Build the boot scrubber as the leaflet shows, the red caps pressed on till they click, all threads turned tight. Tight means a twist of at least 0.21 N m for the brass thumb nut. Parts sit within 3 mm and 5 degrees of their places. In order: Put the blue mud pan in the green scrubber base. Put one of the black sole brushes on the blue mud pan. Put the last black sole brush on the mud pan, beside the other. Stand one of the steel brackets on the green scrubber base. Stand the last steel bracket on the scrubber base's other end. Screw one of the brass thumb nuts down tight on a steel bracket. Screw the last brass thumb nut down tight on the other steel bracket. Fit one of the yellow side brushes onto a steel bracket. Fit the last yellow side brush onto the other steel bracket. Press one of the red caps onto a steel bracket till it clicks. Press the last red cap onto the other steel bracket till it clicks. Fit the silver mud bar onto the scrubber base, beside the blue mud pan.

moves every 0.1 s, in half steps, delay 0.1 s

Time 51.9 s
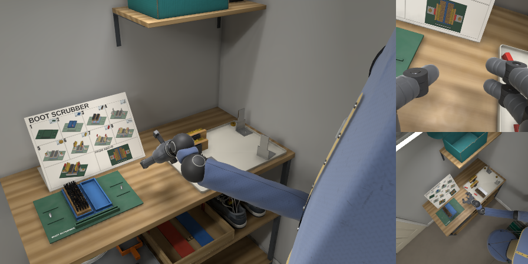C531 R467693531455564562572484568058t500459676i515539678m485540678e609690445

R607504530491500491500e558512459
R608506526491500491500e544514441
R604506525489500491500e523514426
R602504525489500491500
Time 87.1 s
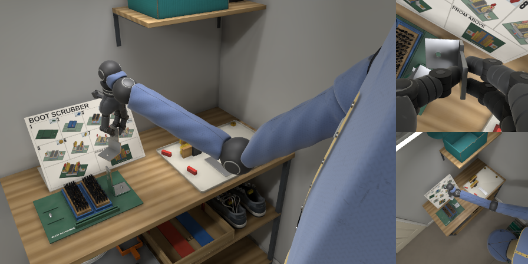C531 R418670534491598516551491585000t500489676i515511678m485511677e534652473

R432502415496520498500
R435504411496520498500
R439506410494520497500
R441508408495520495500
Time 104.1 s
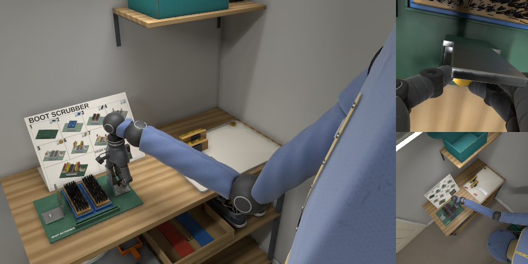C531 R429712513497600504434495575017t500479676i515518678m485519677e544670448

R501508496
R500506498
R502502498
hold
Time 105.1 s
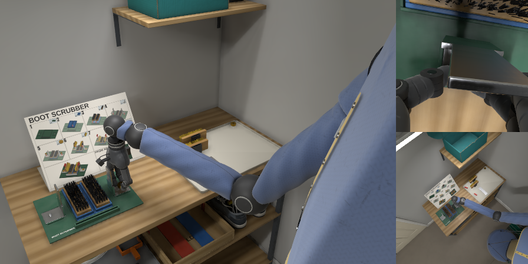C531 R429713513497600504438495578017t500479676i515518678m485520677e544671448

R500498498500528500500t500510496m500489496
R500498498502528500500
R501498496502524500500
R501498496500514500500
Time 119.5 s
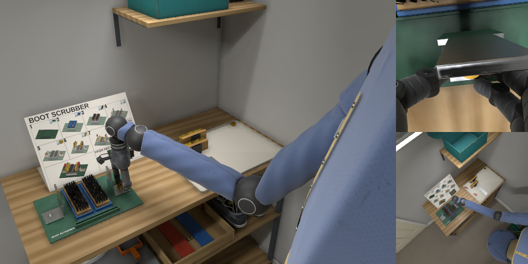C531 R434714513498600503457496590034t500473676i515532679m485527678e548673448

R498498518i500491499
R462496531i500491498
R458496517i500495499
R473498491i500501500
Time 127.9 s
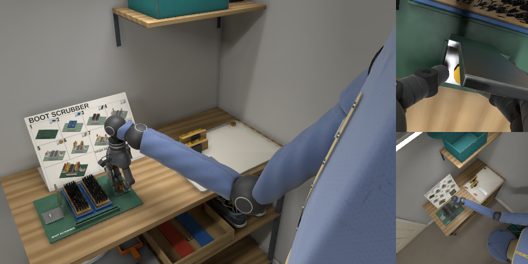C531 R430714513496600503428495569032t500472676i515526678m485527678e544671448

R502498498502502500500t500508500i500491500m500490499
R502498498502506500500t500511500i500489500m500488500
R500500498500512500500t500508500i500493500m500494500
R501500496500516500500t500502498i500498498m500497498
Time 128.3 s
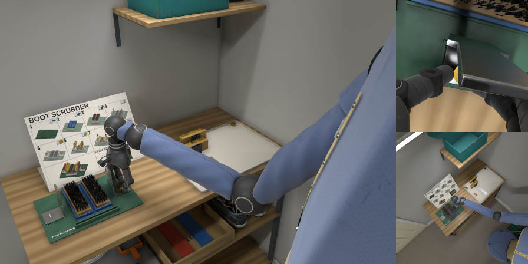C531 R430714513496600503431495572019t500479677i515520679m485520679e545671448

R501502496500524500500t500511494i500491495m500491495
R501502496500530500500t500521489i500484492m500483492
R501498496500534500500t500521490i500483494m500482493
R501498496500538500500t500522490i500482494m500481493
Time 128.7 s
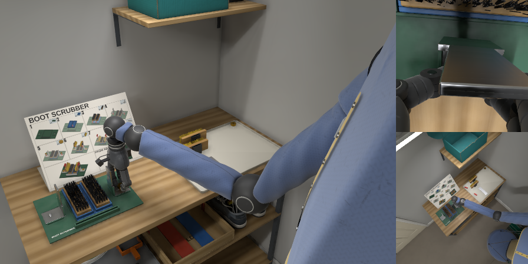C531 R429715513497600504447495585016t500481675i515519676m485520677e545671449

R501498496500538500500
R501498496500538500500i500483494
R501498496500538500500
R501498496500536498500
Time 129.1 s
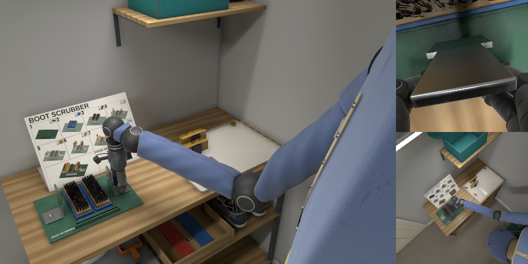C531 R429715513498600504472495596016t500481675i515519677m485520677e545670451

R500498498500528498500
R500498498500520500500
R502498496500516500500
R502498498500514500500
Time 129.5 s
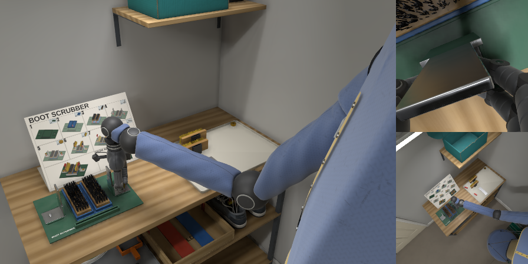C531 R429715513499600505488495599016t500481675i515519677m485520677e545670452

R500496498500500500500
hold
hold
hold
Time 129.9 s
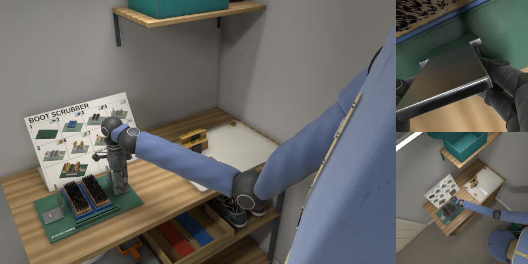C531 R429715513499600505487495599018t500480675i515519677m485520678e545670452

hold
Rt500519492i500486495m500483494
R501494496t500508497i500494498m500493498
Rt500499500i500501500m500501500
Rt500498500i500502500m500502500
R502494498t500497500i500503500m500502500
R502494498t500497500i500503500m500503500
R502492498500500500500t500494501i500506500m500505500
R502486498i500507500m500505500
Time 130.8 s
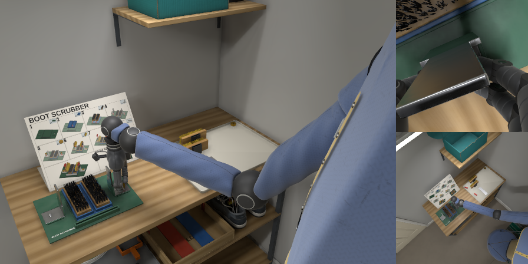C531 R429714513499600504487495599025t500476675i515523677m485524678e545670452

R509470509502498500500t500496501
R521456523504498502500t500497500i500502500
R543458544506496503500t500498500m500501500
R562468564510492503500
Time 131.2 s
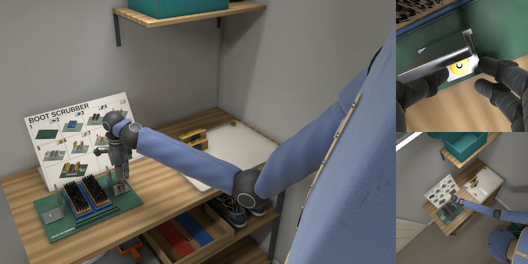C531 R432708516498600506486494599035t500471676i515529677m485528678e549671455

R571476577512492503500
R573482578509492505500
R571484577509492505500
R571484577511492505500
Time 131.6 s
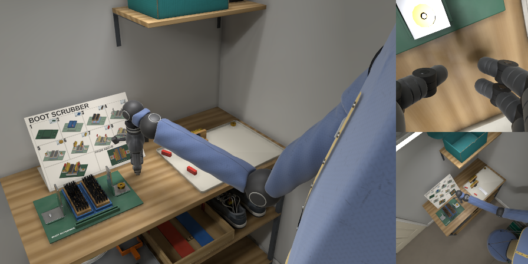C531 R447703533494599513480486597036t500470676i515529677m485528678e560674459

R573484578512492503500
R573484578512492503500
R573486580509492505500
R573486580509492505500
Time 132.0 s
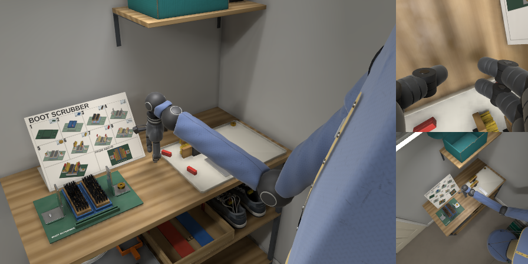C531 R463701551489597520475478594036t500470676i515529677m485528678e570677462

R571488577508492503500
R573490580506492503500
R571490579504490501500
R573492580504492501500
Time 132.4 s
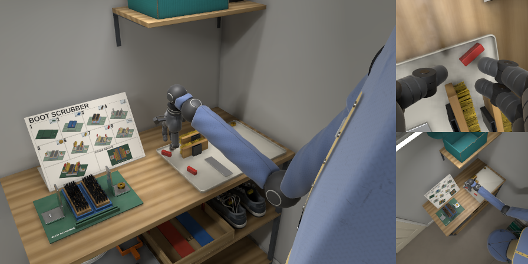C531 R478699569485596523470473591036t500470676i515529677m485528678e573678463

R573494580502492500500
R573496580500492500500
R571496579500492498500
R573498580499492496500
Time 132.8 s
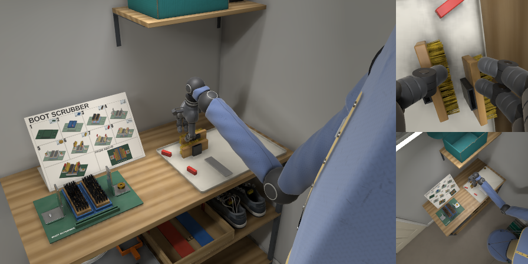C531 R494699587483596522464473589036t500470676i515529677m485528678e572675468

R572498582499492496500
R571502579497490496500
R573502580495490493500
R571504579493492491500
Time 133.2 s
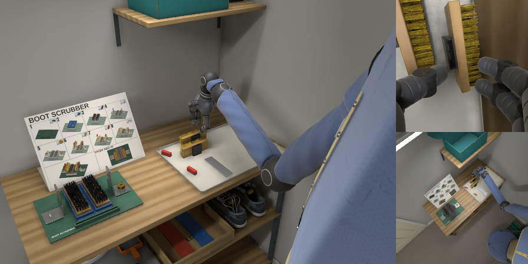C531 R509700605484597518457477587036t500470676i515529677m485528678e571669479

R572504582493492491500
R571506579493492491500
R571506577493492491500
R571504579493492491500
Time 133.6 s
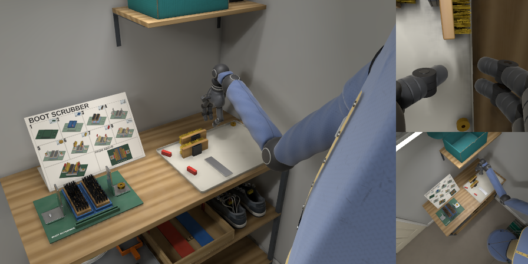C531 R525702623489599511450485585036t500470676i515529677m485528678e576659496

R571506577493492491500
R567506573493492491500
R558506566495492491500
R550508555497494494500
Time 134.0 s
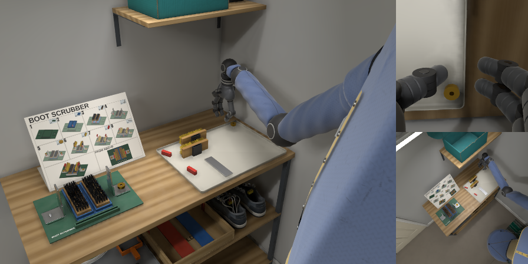C531 R539705640496600504444494583036t500470676i515529677m485528678e582644514

R538514537497496496500
R524518521498498498500
R511510507
R502502498
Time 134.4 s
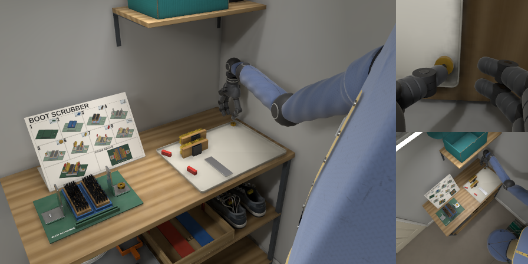C531 R546709648499600501442499581036t500470676i515529677m485528678e585635521

hold
hold
hold
hold
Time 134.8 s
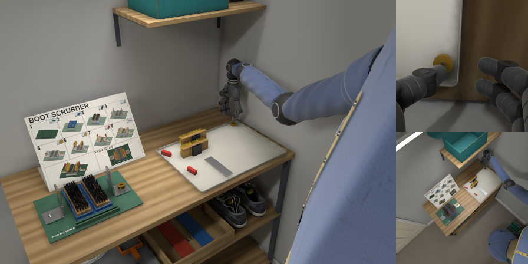C531 R546710648499600501442498581036t500470676i515529677m485528678e585636521

R500504498
R500512498500498500500
R501512496
R501508496
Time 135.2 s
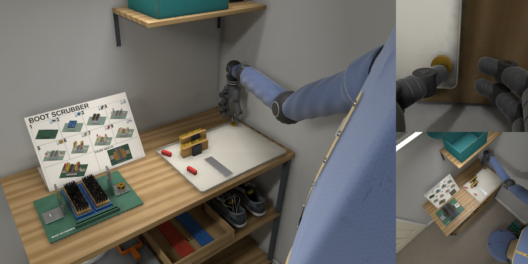C531 R546712648499600501441498581036t500470676i515529677m485528678e585635522

R501504496
R501500496
Rt500499501i500500501
Rt500499501
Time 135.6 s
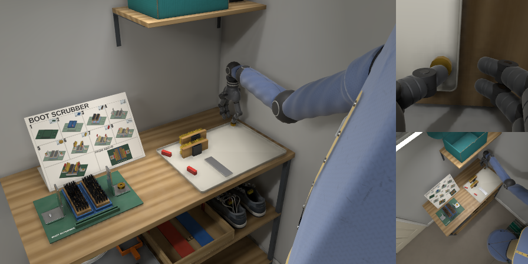C531 R546713648499600501441498581035t500471676i515529678m485528678e585634522

hold
R501500496502500500500t500499501
hold
Rt500499501
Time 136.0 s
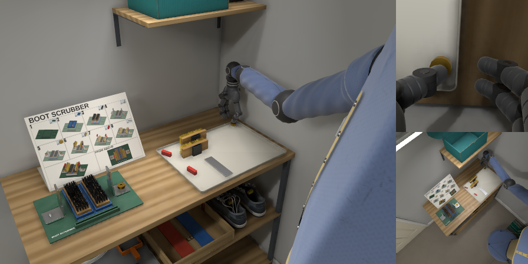C531 R546713648499600501441498581036t500470676i515529678m485528678e585634522

hold
R503500490
R508498485
R513498479
R515498474t500497501
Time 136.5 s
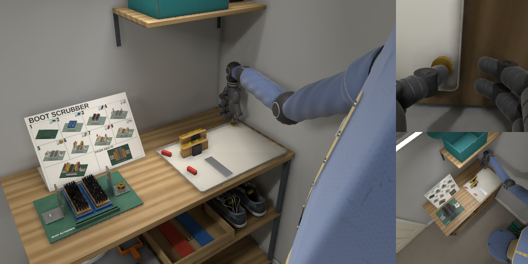C531 R547713647499600502441498581034t500472676i515529678m485528678e586638520

R515498474
R513496477
Rt500500499
hold
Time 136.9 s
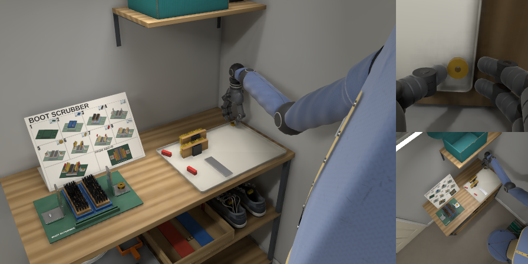C531 R550714643499600502441497581037t500469677i515529678m485528678e587644515

R501496496
hold
R503492494
R508480487
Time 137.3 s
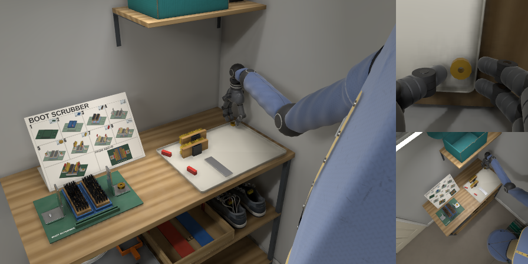C531 R550714643499600502441498581037t500470676i515529678m485528678e587644515

R513472475502500500500
R518480468
R520490468502500502500
R513496479
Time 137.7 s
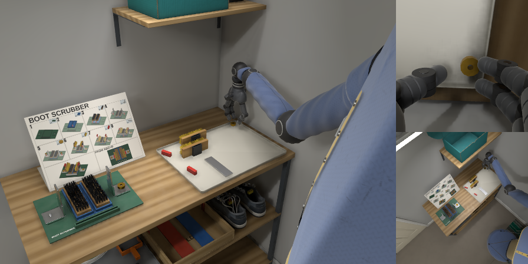C531 R554710638498600503441497581037t500469676i515529678m485528678e588651508

hold
hold
hold
hold
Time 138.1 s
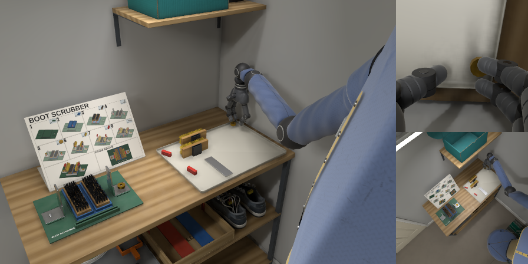C531 R554710637498600503441496581037t500469676i515529678m485528678e588652508

R502492496
hold
hold
hold
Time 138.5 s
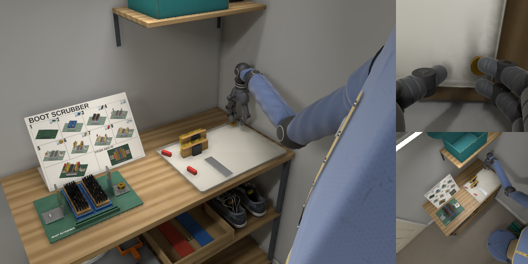C531 R555710636498600503441496581037t500469676i515529678m485528678e588652508

R498476502
R493460509
R479466526500500498500
R467486538498500498500
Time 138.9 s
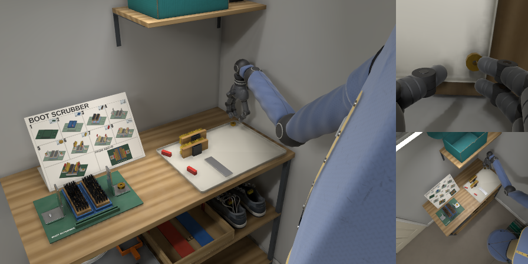C531 R552705639498600503441496581037t500469676i515529678m485528678e587648511

R466498544
R473506539498500500500
R483514522500500500500
R491516509
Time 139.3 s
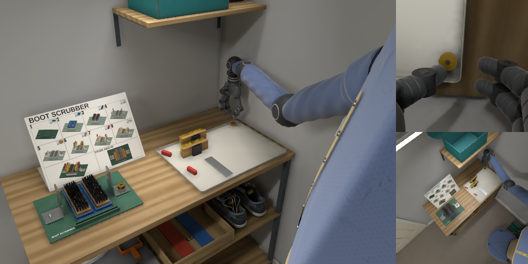C531 R546707648499600501441499581037t500469676i515529678m485528678e584635522

R496510499
hold
hold
hold
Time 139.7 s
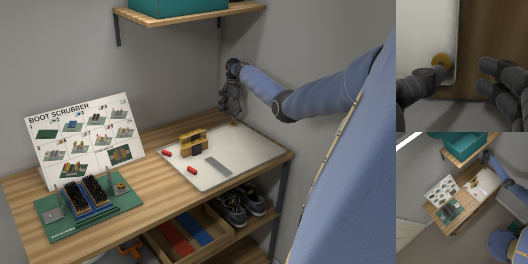C531 R546709649499600502441498581037t500469676i515529678m485528678e584634522

R501506496
R501514496
R501514496
R501510496
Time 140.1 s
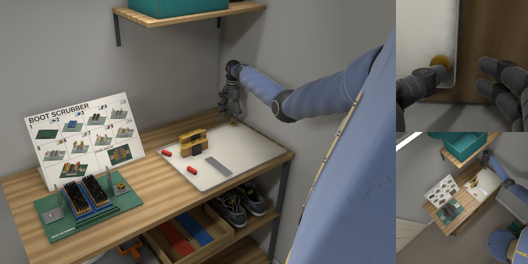C531 R546712649499600502441498581037t500469676i515529678m485528678e584634522

R501504496
R501502494
hold
Rt500500501
